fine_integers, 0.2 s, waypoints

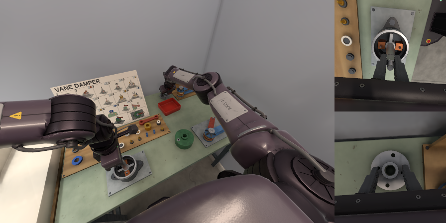R 778 -330 18, 47 2 -88, 4 -100 0, 46. L 351 58 129, 0 0 -100, -100 -1 0, 14. Base. Camera 129 -36 568, 62 -30 -73, -44 -90 0
77843,-33033,1821,-30406,-687,-7527,4640,35089,5779,12850,22275,-22110,28,1364,0,0,0

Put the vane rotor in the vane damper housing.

77885,-32983,1780,-30399,-692,-7528,640,35022,5800,12799,22274,-22110,10,2364,8,-12,-2
